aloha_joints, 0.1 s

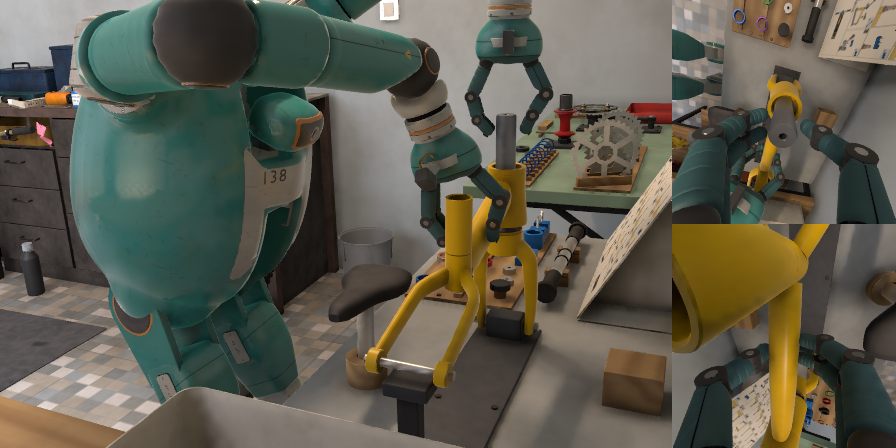R joints 99 57 -83 117 76 -65 -98, 474 -70 223, 29 19 -94, -95 -3 -30, 26, tips 0 -22 145, 12 22 146, -12 21 146. L joints 134 50 -109 95 -56 73 73, 471 85 343, -1 0 -100, 97 23 -1, 35, tips 0 27 145, 12 -25 147, -12 -26 147. Torso joints 462. Base. Camera 743 -920 522, -47 83 -30, 88 47 -6
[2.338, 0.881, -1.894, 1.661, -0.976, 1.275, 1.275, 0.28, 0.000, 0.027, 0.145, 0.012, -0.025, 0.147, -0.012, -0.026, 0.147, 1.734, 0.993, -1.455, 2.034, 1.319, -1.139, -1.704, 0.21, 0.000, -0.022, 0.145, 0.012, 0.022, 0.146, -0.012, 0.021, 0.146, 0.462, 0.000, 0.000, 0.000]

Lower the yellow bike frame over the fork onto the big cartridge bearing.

[2.294, 0.870, -1.912, 1.689, -1.014, 1.214, 1.295, 0.24, 0.000, 0.025, 0.145, 0.012, -0.022, 0.147, -0.012, -0.024, 0.147, 1.734, 0.994, -1.454, 2.034, 1.323, -1.138, -1.708, 0.09, 0.000, 0.007, 0.132, 0.012, -0.006, 0.133, -0.012, -0.007, 0.132, 0.462, 0.000, 0.000, 0.000]
